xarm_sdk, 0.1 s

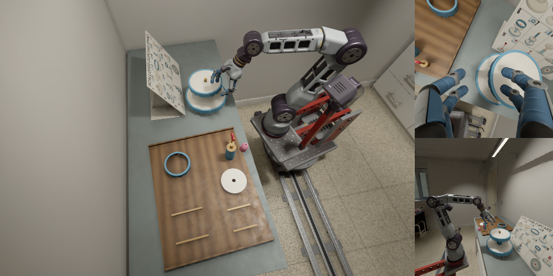R 653 -139 215, 47 -12 -87, 18 -96 23, 64, tips 18 -40 146, 18 40 146, -18 40 147, -18 -39 147. Base. Camera 1014 509 1001, -20 -46 -87, -91 42 -1
arm.set_servo_cartesian([653.5, -138.7, 215.4, 165.5, -25.7, 17.3])
arm.set_gripper_position(430)
arm.move_thumb(18.1, -40.3, 146.3)
arm.move_index(18.4, 39.5, 146.3)
arm.move_middle(-18.4, 39.6, 146.6)
arm.move_ring(-18.4, -39.5, 146.6)
base.move(0.0, 0.0, 0.0)

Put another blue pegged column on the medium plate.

arm.set_servo_cartesian([659.2, -90.4, 213.2, 169.9, -26.1, 24.4])
arm.set_gripper_position(432)
arm.move_thumb(18.1, -40.4, 146.3)
arm.move_index(18.4, 39.8, 146.3)
arm.move_middle(-18.4, 39.9, 146.6)
arm.move_ring(-18.4, -39.8, 146.6)
base.move(0.0, 0.1, 0.0)
